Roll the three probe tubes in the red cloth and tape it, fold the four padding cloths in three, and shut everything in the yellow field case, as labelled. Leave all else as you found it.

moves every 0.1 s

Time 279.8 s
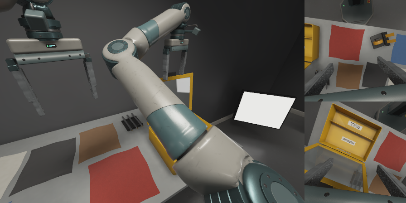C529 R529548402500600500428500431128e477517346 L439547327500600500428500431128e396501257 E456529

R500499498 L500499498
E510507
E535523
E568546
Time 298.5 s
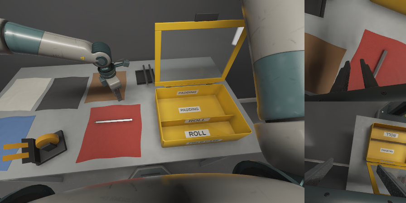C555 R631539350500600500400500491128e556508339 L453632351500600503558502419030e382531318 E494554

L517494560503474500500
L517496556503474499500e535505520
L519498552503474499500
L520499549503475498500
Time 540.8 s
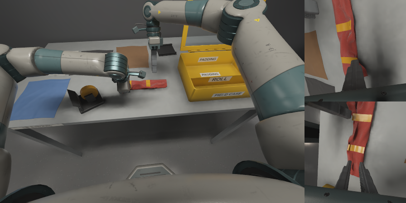C555 R503612380503594467492534594022e566537346 L467624362496588547508547412000e386556322 E494554

R524496564523500502500 L500498506494500499506
R515502566523500502500 L499499510490500499500
R507505558520500502500 L498499513487500499506
R503505545515500501500 L498500516485500499500
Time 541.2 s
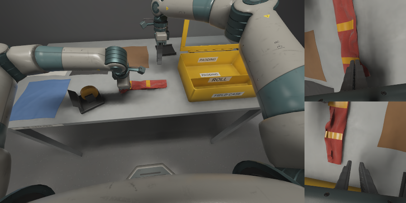C555 R511613402501600492492508599022e569535346 L466624365496592539508539408002e386556322 E494554

R501503527 L498501517483500498500
R500501513505500500500 L498502517483500498503
L499504516482500498500
R500500500 L500508513483500498500
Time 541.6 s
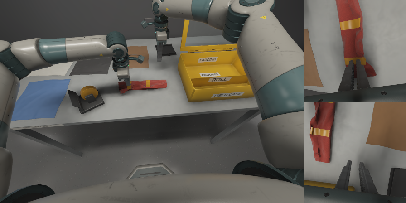C555 R511614409500600499492501600022e568536346 L466625370498598521509521403008e389555324 E494554

L500511509485500498500
L500513504489500498500
L500511501493500499500
L500509499
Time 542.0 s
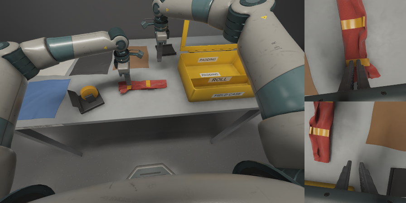C555 R511614409500600500492500600022e568536346 L466629372500600506509506401008e392557325 E494554

hold
hold
hold
hold
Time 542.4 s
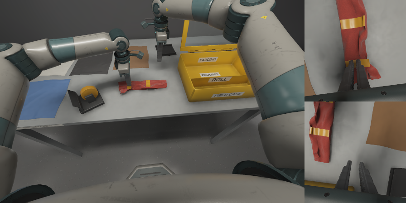C555 R511614409500600500492500600022e568536346 L466630373500600505509505401008e393558326 E494554

hold
R499499499
hold
hold
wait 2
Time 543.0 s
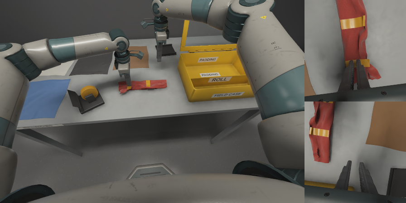C555 R511614409500600500492500600022e568536346 L466630373500600505509505401008e393558326 E494554

L500494499
L500487500500500500506
L498475505499500500500
L496466511498500500508
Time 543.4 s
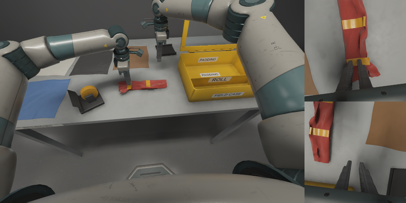C555 R511614409500600500492500600022e568536346 L465628373500600505509505401014e393556326 E494554

L490462525497500500500
L484463537496500500500
L482470549496500500500
L482480553
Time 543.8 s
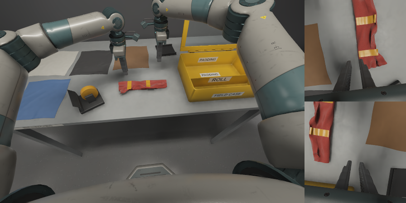C555 R511614409500600500492500600022e568536346 L461616385500600500509500400022e396551327 E494554

L485488554
L487493551500500500503
L491496542
L493498531
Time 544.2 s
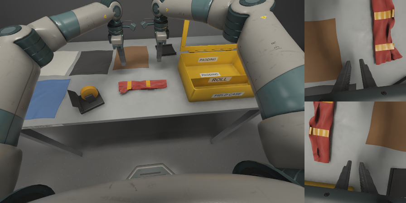C555 R510614409500600500492500600022e568536346 L457614400501600499509499400025e406549331 E494554

L496499518
R500499498 L498499509
hold
hold
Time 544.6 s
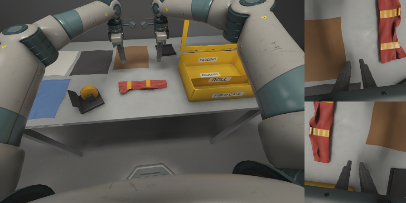C555 R510614409500600500492500600022e568536346 L456614404500600500509499400025e410549332 E494554

hold
hold
B502501500
B507502500
B516505500
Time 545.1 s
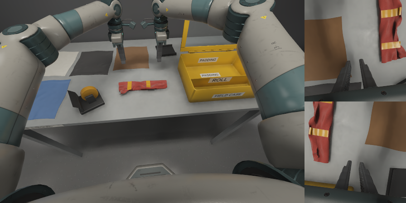C555 R510613409500600500492500600022e568536346 L456613405500600500509500400025e410549332 E494554

B525508500
B533510500
B539512500
B544514500
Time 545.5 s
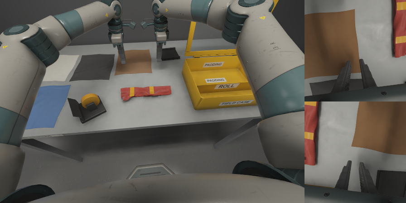C555 R510614409500600500492500600022e568536344 L456614405500600500509500400025e411549330 E494554

B547515500
B548515500
B548515500
B547515500
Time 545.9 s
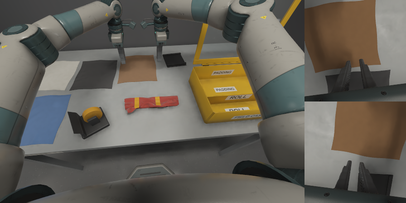C555 R510614409500600500492500600022e569536343 L456614404500600500509500400025e411549330 E494554

B544514500
B540513500
B534511500
B526508500
